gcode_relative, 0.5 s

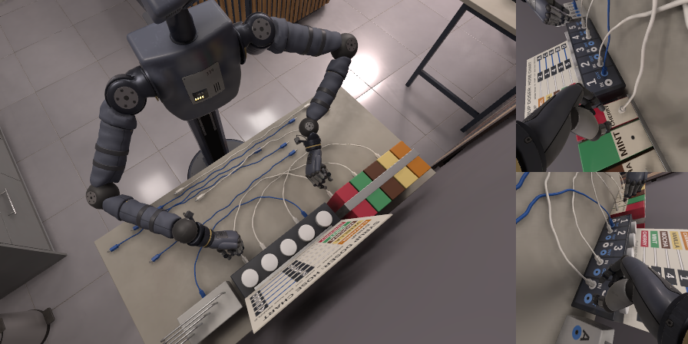R 583 -187 966, 57 -10 -82, 10 99 -5, 13, tips 15 27 124, 15 66 125, 7 44 74, -10 40 65, -21 38 58. L 540 245 962, 81 35 -47, -39 92 2, 13, tips 15 -28 124, 15 -66 125, 6 -45 73, -10 -39 65, -21 -38 58. Base. Camera 718 -151 1937, -34 18 -92, 52 85 -2

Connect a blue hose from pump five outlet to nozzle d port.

T1 G91 G1 X-34.4 Y-46.3 Z21.3 A-1.4 B1.8 C-18.6 S12.5
T1 M100 (ring) 0.0 -0.1 1.2
T1 M100 (little) -0.6 1.1 1.0
T2 G91 G1 X-42.9 Y-3.3 Z21.3 A5.1 B-8.2 C17.8 S12.8
T2 M100 (middle) -0.1 1.2 1.0
T2 M100 (ring) 0.0 -1.1 1.0
T2 M100 (little) -0.1 -1.0 0.5
